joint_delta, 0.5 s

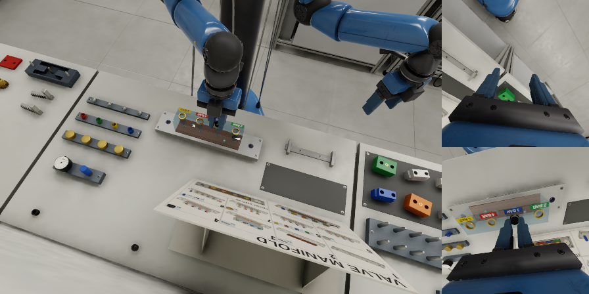R joints -41 15 91 -4 -101 40, 441 80 953, 12 0 -99, -1 100 0, 15. L joints 59 -3 117 0 -114 -24, 248 493 966, 0 0 -100, -57 82 0, 64. Torso joints 796. Base. Camera 783 180 1534, -43 -11 -90, -30 95 3

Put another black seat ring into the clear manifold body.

R470460534439566521485 L499500500500500501500 B500500500
